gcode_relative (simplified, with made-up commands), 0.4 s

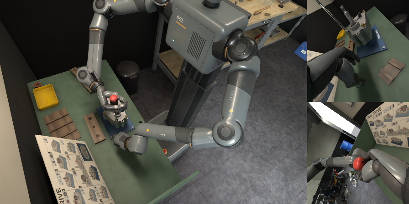R 460 5 1135, -70 71 0, 67 66 -36, 0, tips 17 42 122, 24 52 123, 6 52 123, -14 60 121. L 514 71 879, 0 0 -100, -22 97 0, 58, tips 16 -9 124, 27 -84 125, 6 -84 125, -13 -40 67. Base. Camera 698 392 1807, -42 -39 -82, -77 63 10

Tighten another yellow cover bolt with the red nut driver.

T1 G91 G1 X3.4 Y2.6 Z-0.9 A-0.2 B-0.1 C-5.8 S0.0
T2 G91 G1 X0.0 Y0.0 Z0.0 A0.0 B0.0 C0.0 S58.2
